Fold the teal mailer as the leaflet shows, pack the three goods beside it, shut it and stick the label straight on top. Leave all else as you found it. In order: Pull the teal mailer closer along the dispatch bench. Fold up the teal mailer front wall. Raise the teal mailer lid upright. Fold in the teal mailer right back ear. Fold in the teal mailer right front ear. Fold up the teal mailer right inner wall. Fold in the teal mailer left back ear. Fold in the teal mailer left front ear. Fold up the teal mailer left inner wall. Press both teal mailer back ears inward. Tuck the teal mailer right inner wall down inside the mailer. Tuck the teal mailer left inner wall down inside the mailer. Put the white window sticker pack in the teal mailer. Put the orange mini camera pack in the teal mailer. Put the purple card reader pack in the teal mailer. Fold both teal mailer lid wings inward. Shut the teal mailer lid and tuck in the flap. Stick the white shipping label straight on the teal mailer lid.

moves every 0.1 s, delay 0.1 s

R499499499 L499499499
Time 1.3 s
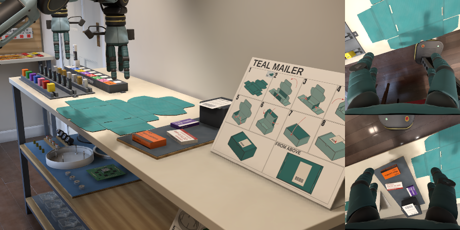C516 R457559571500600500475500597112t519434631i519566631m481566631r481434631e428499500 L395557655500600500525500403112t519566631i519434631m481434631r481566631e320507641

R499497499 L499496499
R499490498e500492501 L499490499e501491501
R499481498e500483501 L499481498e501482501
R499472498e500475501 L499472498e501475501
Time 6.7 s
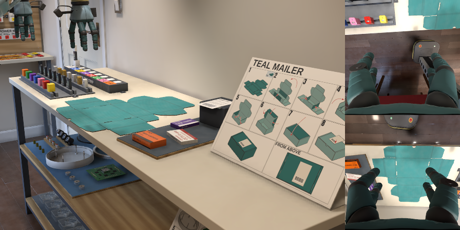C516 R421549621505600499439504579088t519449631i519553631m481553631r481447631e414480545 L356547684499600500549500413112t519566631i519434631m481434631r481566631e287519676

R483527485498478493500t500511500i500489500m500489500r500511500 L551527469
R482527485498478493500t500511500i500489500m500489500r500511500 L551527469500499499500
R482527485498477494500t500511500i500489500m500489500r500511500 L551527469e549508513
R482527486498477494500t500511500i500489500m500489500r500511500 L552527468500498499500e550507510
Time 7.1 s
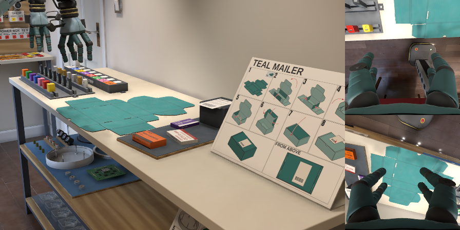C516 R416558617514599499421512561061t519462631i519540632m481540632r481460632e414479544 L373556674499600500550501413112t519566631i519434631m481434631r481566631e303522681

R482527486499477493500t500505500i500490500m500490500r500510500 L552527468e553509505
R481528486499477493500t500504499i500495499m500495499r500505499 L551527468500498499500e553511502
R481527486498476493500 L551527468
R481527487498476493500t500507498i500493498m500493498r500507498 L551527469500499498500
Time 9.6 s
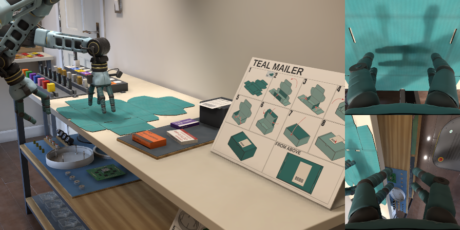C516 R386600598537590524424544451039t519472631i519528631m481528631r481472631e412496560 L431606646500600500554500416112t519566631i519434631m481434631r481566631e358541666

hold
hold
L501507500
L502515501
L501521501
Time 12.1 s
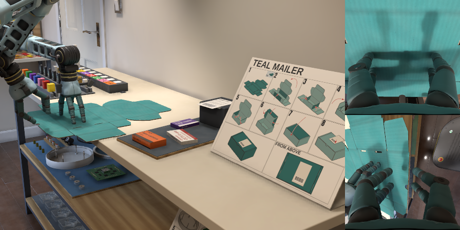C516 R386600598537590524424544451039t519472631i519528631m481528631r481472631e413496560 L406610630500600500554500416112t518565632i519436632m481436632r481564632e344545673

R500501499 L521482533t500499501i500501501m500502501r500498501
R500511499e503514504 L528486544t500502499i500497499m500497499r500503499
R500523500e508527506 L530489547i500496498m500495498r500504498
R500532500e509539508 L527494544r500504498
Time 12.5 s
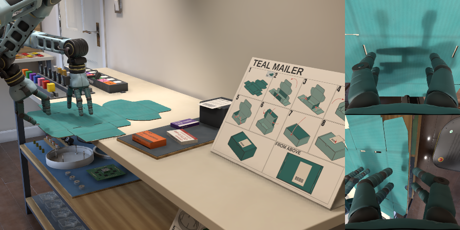C516 R386603598537590523424544451039t519472631i519528631m481528631r481472631e414499561 L414605643499600500554500416112t518565632i519436632m481437632r481564632e345541674

R501533500e511541505 L525499540t501501499m500497499
R503526501e509533502 L522504535
R506516503e512524496 L519508530
R511507506e513517492 L512512520
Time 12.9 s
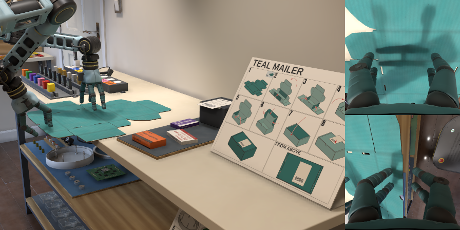C516 R387613599537590523424543451039t519472631i519528631m481528631r481472631e417511562 L423606656499600499554500416112t519566631i519434631m481434631r481566631e349540672

R515503509e516517488 L506516510
R519501511e518516485 L501518502
R519497511e520516482 L499517499
R515480508e518504481 L499511498
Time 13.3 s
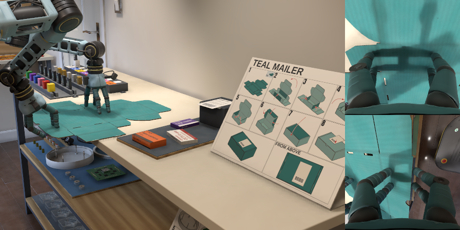C516 R393613603537590523424543451040t519472631i519528631m481528631r481472631e423516557 L424611659500600500554500416112t519566631i519434631m481433631r481566631e350542671

R509461504e514488481 L499508499
R510444506
R514436509 Lm500502500
R520434513i500497500m500497500 Lt499500501
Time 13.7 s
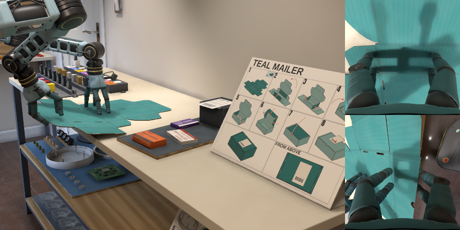C516 R396598605537590524424544451042t519472631i519530631m481530631r481472631e428510550 L424611659500600500554500416112t519566631i519433631m481433631r481566631e350543671

R525435516i500497499m500497499
R531439520m500496499 Li500502501m500503501
R535444523i500497499 Lr500499501
R539450525e502482485 Lm500503502
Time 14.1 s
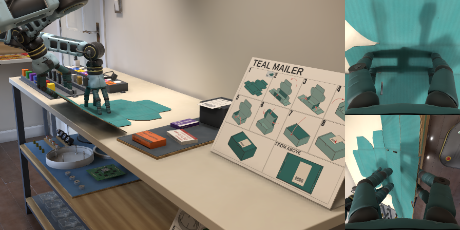C516 R406577611536590523424543451040t519472631i519528631m481528631r481472631e430501542 L424611659501600500554499416112t519566631i519433631m481433630r481567631e350543671

R541457526e500486490
R539466525i500498500
R534475521 Li500502501
R525483516 Lt500500499
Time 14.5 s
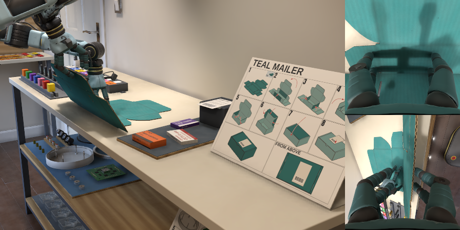C516 R419564619536590523424543451040t519472631i519528631m481528631r481472631e430497539 L424611659501600500554500416112t519566632i519433631m481433631r481567631e350542671

Ri500498500 Lm500504501
R492505495
R472518482 Lm500504502r500498500
R459530474m500498500
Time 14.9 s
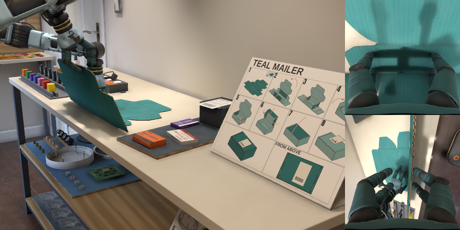C516 R419564619537590524424544451039t519472631i519527631m481527631r481472631e430497539 L424611659500600500554500416112t519566630i519433631m481433631r481567631e350542671

R456538471 Li500503501
R458546473500500500500 Lt499499501m500505502r500498501
R461552475i500501500 L498505499
R466558478e494521523 L494493498
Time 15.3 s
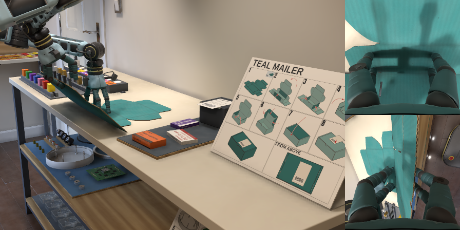C516 R405579610537590524425545452038t519472631i519527631m481527631r481472631e430501543 L424611659500600500554500416112t518566631i519434631m481433631r481567631e350542671

R471561481m500501500 L487479496m500505502
R477562485 L477473493i500502501
R482561487 L469474491i500499500m500499500r500500501
R488557491 L464488490t501501500m500497499r500501500
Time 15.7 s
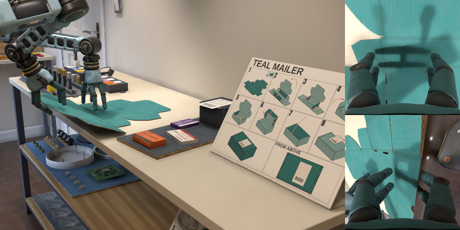C516 R396600605537590524424544452039t519472631i519528631m481527631r481472631e427511552 L418604658500600500554500416112t518565631i519436632m481437633r481565632e344540675

R494551494 L466501491
R498534497m500501500e494521509 L473514494m500498499
L481520496e487504503
R500504499 L489520498
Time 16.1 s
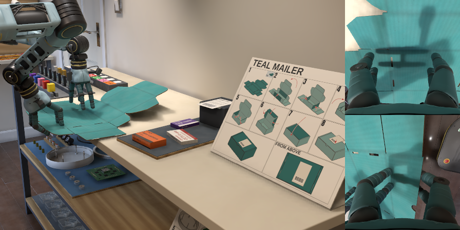C516 R395614604537590524425544452040t519472631i519528631m481528631r481472631e425519555 L409607656500600500554500416112t519567631i519434631m481434632r481566632e336540678

L494516498
L498513498
L500510499
L500509499t500499500
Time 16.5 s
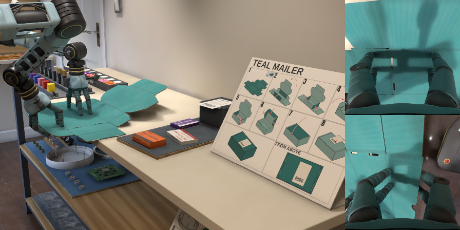C516 R395614604537590524425544452040t519472631i519528631m481529631r481472631e425519556 L407611656500600500554500416112t519567631i519433631m481433631r481566631e336541677

hold
Rm500499501 Li500501500m500501500
hold
Ri500499500
Lm500502501
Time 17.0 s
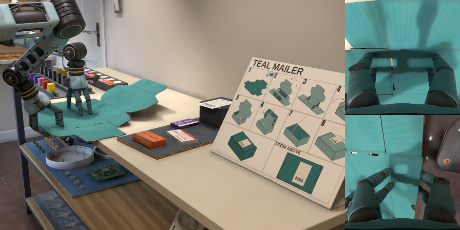C516 R395614604537590524424544452040t519472631i519528631m481529632r481472631e425519555 L407611656500600500554500416112t519566631i519433630m481433631r481566631e336541677

Li500502501
R501500500m500498499 Lr500500499
Lm500503501
Li500503501
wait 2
R497497506 L498508499m500504502r500499501
R495493510 L497509498t500498500i500503502
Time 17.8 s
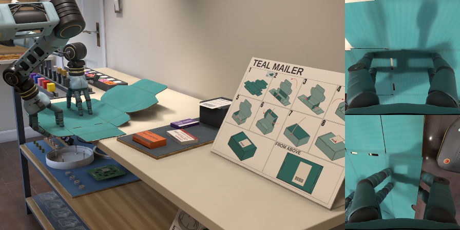C516 R395614604537590524424544452040t519472631i519528631m481528631r481472631e425519556 L407611656500600500554500416112t519567631i519433630m481433630r481566630e336541677

R496484511498500503500 L496509498
R500474508496500506500 Li500504502
R507468507495500509500i500498499m500498499 L497509498t499498501r500499501
R512467509494500510500m500497499 Lm500505502
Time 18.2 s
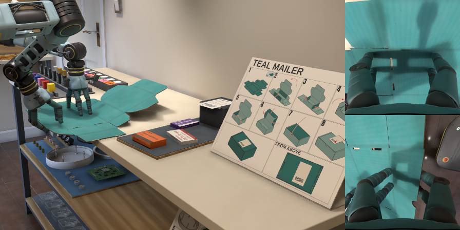C516 R394608607534592521423540450041t519472631i519529631m481529631r481472631e426516554 L407611656500600500554500416112t519566630i519433631m481433631r481566631e335541677

R518470513494500510500i500497499
R523475515494500510500
R528481518494500510500 Li500504502m500506502
R531488520494500509500m500496500
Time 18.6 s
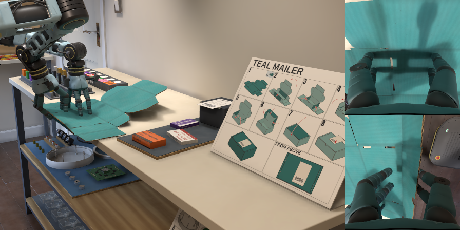C516 R400599611523596515419527448042t519472631i519530631m481530631r481472631e430513548 L407611656500600500554500416112t518566631i519433631m481433631r481567631e335541677

R532496521495500509500i500495500 Lr500498501
R532503521495500508500i500494499m500494499 Lt500498501i500505501
R528509518m500493499
R524512515i500493499m500492499
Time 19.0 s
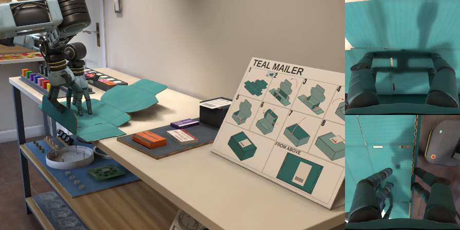C516 R410598618513599508417515446042t519472631i519531631m481531631r481472631e430517548 L407611656501600500554500416112t519566631i519433631m481433631r481567631e335541677

R516510509i500493499 Lt499498502m500506503
R508505504i500493499m500492499 Lt499497502i500505502
R494496495501500499500 Lr500497502
R482488487502500498500
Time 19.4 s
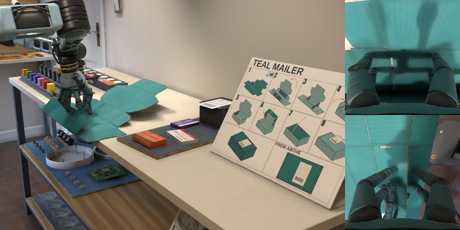C516 R414601621511599507417513446040t519472631i519528631m481529631r481472631e430519548 L407611656501600500554500416112t519567631i519434631m481433631r481567631e335541677

R472488481503500495500
R468489478504500493500m500496499 Lr500497501
R472484478503500494500m500498499e498479498
R478476479503501498500t500498500i500503501m500502500r500498500e501476491 L497507498500498501500
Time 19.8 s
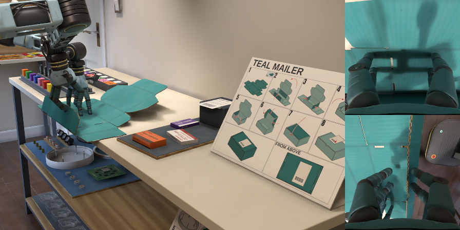C516 R405596615517598511418520447036t519472631i519524630m481524631r481472631e430513547 L407611656501600500554500416112t519566631i519434631m481433631r481567631e335541677

R485472475505507505500i500505501m500503500e510481476 L495497499500487501500m500507502r500497501
R491473471509514512500i500506501m500504500 L493485502500473500500t500497501
R507477474512519516500m500505500 L489477506500463500500i500504502r500497501
R525480481514521518500m500504501 L485474511500459500500t500500499i500499500m500501500r500499500
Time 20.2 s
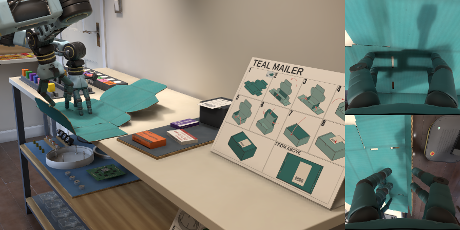C516 R401588607512598517412519456042t519470631i519528631m481527630r481470631e435508535 L406609656500600500569500427111t518564632i519437632m481438633r481565632e333540678

R543484490514522519500 L478480515500459500500t500502499i500497499m500496499r500501499
R555487496514522519500 L473487520500458500500i500496499m500495498r500502499
R562489501514521519500 L470493523500458500500i500497499
R565492503514521518500 L469495524500458501500m500497499
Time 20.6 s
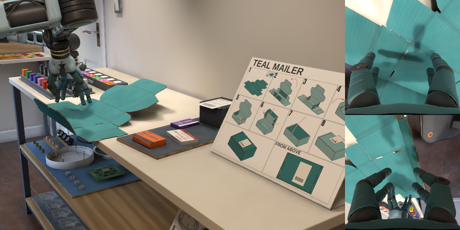C516 R415582604497595532402503482043t519470631i519530631m481530631r481470631e441513514 L399602662501600500595499469112t518566631i519435632m481436632r481565631e323537681

R564497505515521517500 L468496524500459501500
R563504506514522517500e500522473 L468498524500459501500
R562512508515522517500 L469502524500460500500e471490500
R562518510515522518500 L472506524500462500500
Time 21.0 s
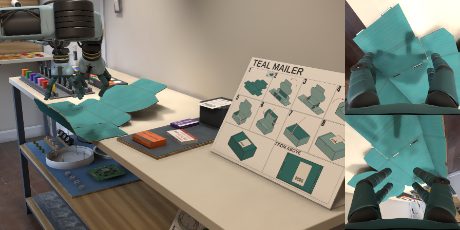C516 R437581607487586550402482506043t519470631i519530631m481530631r481470631e441521504 L388601670500600500598500518112t518566631i519434631m481434631r481565631e311534682

R562521511515522518500 L477512520500468500500
R562523511515522518500 L482516515500476501500
R562523511515522518500 L489513508500486501500
R561523512515521517500 L495507504
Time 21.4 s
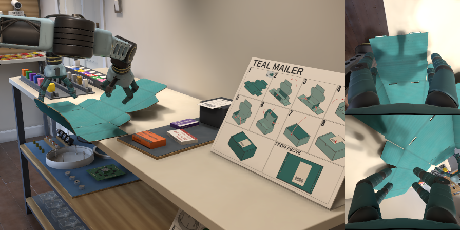C516 R458588611485573567412459525043t519470631i519530631m481530631r481470631e441532504 L380605677500600500586500552112t518566631i519434631m481434631r481565631e305532681

R555523513513520516500
R545524516512517513500
R528525520508513510500
R513524523506508506500
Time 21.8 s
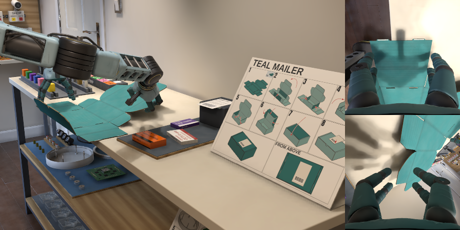C516 R477595616489559580429439535043t519470631i519530631m481530631r481470631e438544514 L380607678500600500584500554112t518566631i519434631m481434631r481565631e305533681

R502517519
hold
R497502504500501500500
hold
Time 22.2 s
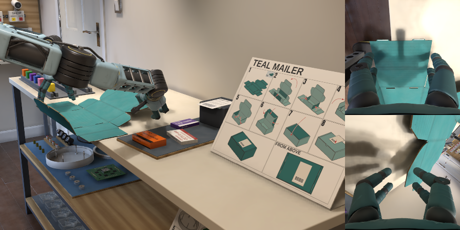C516 R479601622490556582433435536043t519470631i519530631m481530631r481470631e436547521 L380607678500600500584500554112t518566631i519434631m481434631r481565631e305533681

hold
hold
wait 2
R498499499
R498498499
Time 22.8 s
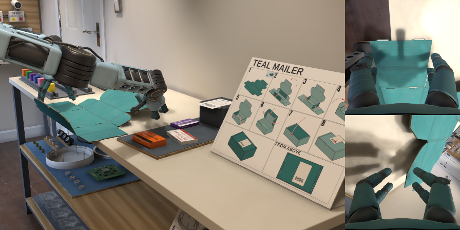C516 R479601622491556582433435537043t519470631i519530631m481530631r481470631e436547521 L380607678500600500584500554112t518566631i519434631m481434631r481565631e305533681

hold
hold
hold
R499499502500499500500 L498505497500498500500
R498499507500498500500 L497511496500497500500
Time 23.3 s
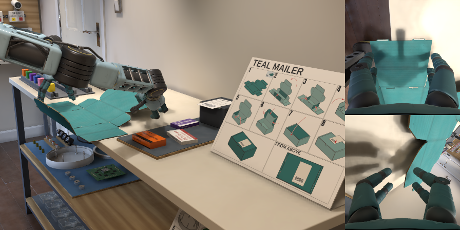C516 R479601622491556582433435537043t519470631i519530631m481530631r481470631e436547521 L380607678500600500584500554112t518566631i519434631m481434631r481565631e305533681

R493499515 L497514496
R487499521 L498514498
R481499526 L499513499
R479496525500498498500 L499512499
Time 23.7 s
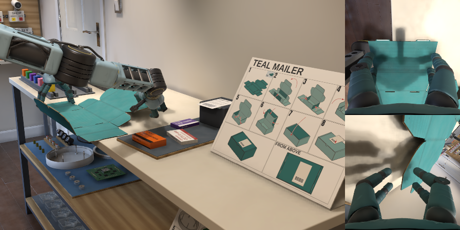C516 R477601628489556582433435536043t519470631i519530631m481530631r481470631e435547527 L379611677500600500583500556112t518566631i519433631m481433631r481566631e306534681

R479484513501492487500 L499512499m500501500
R478470500501485476500 Li500501500
R475460487501480468500
R470459480501477466500 Lt501499500i500502500m500502501
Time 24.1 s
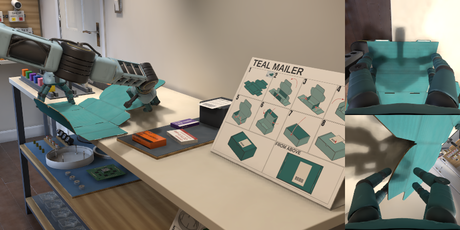C516 R469594631491557581419448527043t519470631i519530631m481530631r481469631e438542521 L379611677500600500583500556112t518567631i519433631m481433630r481566631e306534681

R466463476500476465500r500501500 Li500502501
R464469473500475465500 Lm500503501
R462475470501474466500 Li500503501
R461480468502474467500r500502500 Lm500504502
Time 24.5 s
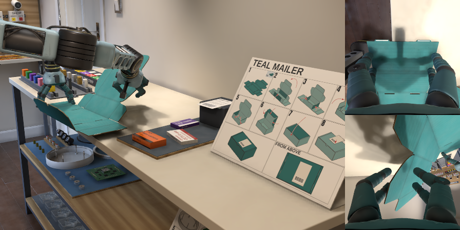C516 R458582623493560579401486502043t519470631i519530631m481530631r481469631e441532506 L379611677500600500583500556112t519567631i519433630m481433630r481566631e306534681

R460486467503473467500 Li500503502
R459492466503474467500r500503499 Lt500498501i500503502
R459499466502474468500 Lm500504502
R459504467502477471500r500504499 Li500504502
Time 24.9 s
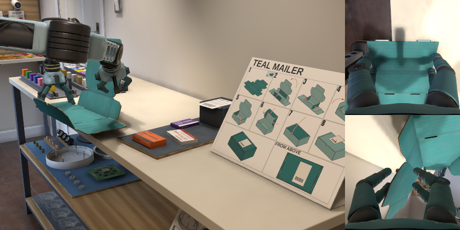C516 R445578611493561579407526473043t519470631i519530631m481530631r481468631e439528492 L379611677500600500583500556112t519567631i519433631m481433631r481566631e306534681

R458509469501482478500 Lm500505502
R457513471501487484500 Lr500499501
R457519474501490489500r500504500
R458524476501491491500r500505500 Lm500505502
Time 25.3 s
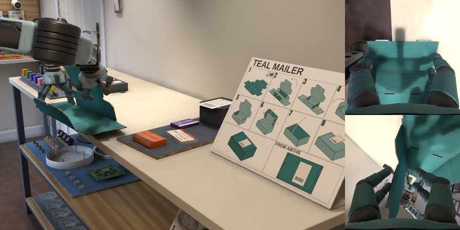C516 R431581600493561579425549456043t519470631i519530631m481530631r481469631e435529482 L379611677500600500583500556112t519567631i519433631m481433631r481566631e306534681

R462530478501492491500 Li500504501
R466533480500493491500 Lt500497501m500505502
R475528485500494493500
Li500504502m500506502
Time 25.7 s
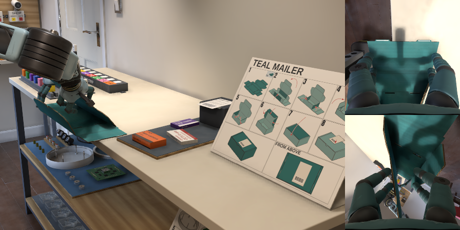C516 R418591592493561579435557450044t519469631i519530631m481530631r481472631e431536476 L379611677500600500583500556112t519567631i519433631m481433631r481567631e306534681

R505495504500500502500r500500499e504491504 Lt500497502r500498501
R520477515499504506500
R535466525498507510500 Li500505502
R544464532498509512500r500499501
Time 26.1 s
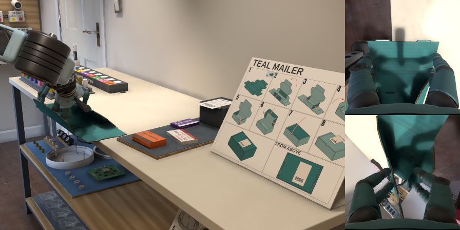C516 R420589593492561579433556451044t519469631i519530631m481530631r481472630e433532478 L379611677500600500583500556112t519567631i519434631m481434631r481567631e306534681

R551469537498512515500r500498501 Lt500496501
R552476538498514517500 Lr500497501
R544485535499515518500e512494532
R534493528499515519500
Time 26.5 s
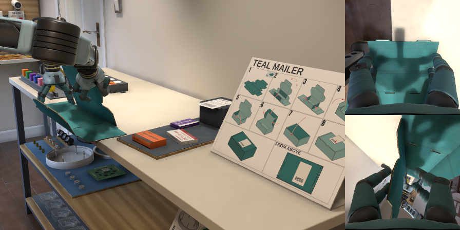C516 R437579604492561579418541460044t519470631i519530631m481530631r481470631e438527489 L379611677500600500583500556112t518567631i519434631m481433631r481567631e306534681

R527498524499515519500 Lm500506503
R526500522498516519500
R534507524498517520500 Lt500496502m500507503
R542512524498517521500 L500509498
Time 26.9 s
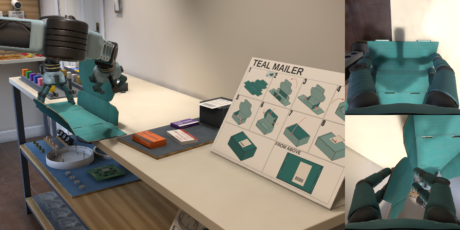C516 R447578613492561579405520475044t519470631i519530631m481530631r481470631e440528497 L379611677500600500583500556112t518566631i519433631m481433631r481566631e306535681

R542514512498512515500 L505496491e505496501
R537512496499507508500 L511484481e509498501
R532510483 L521479467t500496501i500505502e518500502
R529508475500502500500 L527480457t500500499i500501500m500501500r500499500
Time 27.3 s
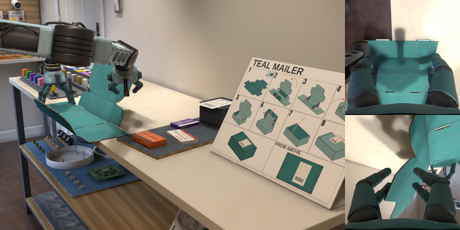C516 R460582617492561579401503487044t519470631i519530631m481530631r481470631e440533501 L382609674500600500583500556110t519563633i519437632m481438633r481565632e309534681

R526507472497504502500 L533487449t500503499i500497499m500496499r500501500
R524506473493509505500 L536493447t500498499i500501498m500500498r500497499
R519508479488515509500 L537498446t500494502i500509502m500508502r500489503
R514509485483520511500 L536500447t500497499i500502499m500502498r500497499
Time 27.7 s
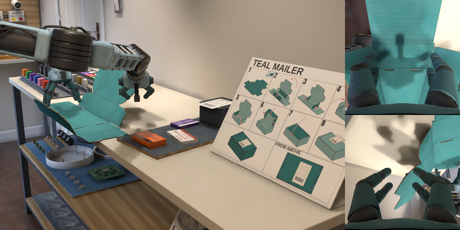C516 R470585608494564576400499494044t519470631i519530631m481530631r481470631e440532498 L393604657500600500583500556109t519563632i519437632m481438632r481563632e323539680

R510509490480524513500 L533504451t500492502i500513503m500512503r500487503
R508508492478526514500 L528507457t500481502i500529502m500528502r500471502
R506507493478527515500 L518506472t500497501i500505501m500504501r500495501
R505507494477527515500 Lt500508498i500489497m500489497r500511497
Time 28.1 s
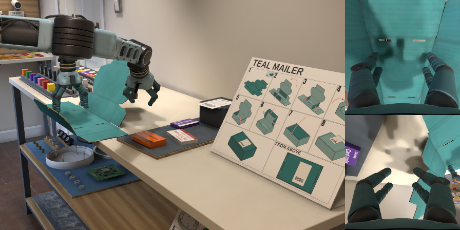C516 R474588604502580560404485523044t519470631i519530631m481530631r481470631e441524504 L404606641499600500583501556077t519549634i519456635m481455635r481544635e338544676

R504506495478527515500 L501501496t500513497
R502504495477527515500t500495500i500506500m500506500r500495500
R501504495478527515500t500483500i500518500m500518500r500483500 Lm500495498
R501504496479526515500t500475500i500526500m500525500r500475500
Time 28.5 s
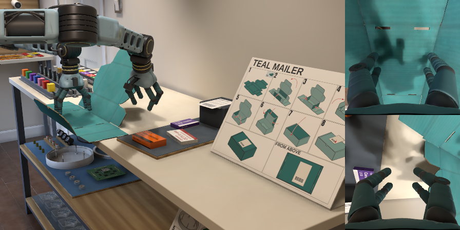C516 R475591601501593536420479556048t519467631i519532631m481532631r481468631e441520516 L405607639500600500583500556104t519560632i519441632m481440632r481560632e338544675

R500507499481522513500
R498512502485518511500i500513499m500513499
R495520506489512507500
R493526508494507504500
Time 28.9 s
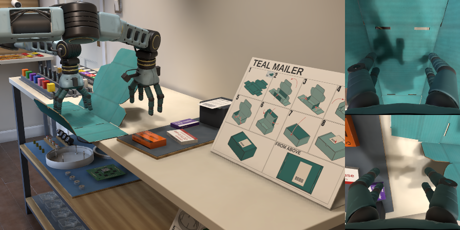C516 R476594601493598516441483579094t519445631i519555631m481555631r481446632e439522530 L405607639500600500583500556105t519561631i519439631m481439631r481561631e338544675

R494521506
R496511503
hold
hold
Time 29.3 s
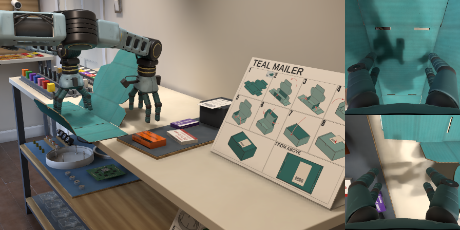C516 R474600603491599513444484582096t519444631i519556631m481556631r481445631e437526534 L405607639500600500583500556105t519561631i519439631m481439631r481561631e338544675

hold
hold
hold
L502505498
R498500499 L503511496
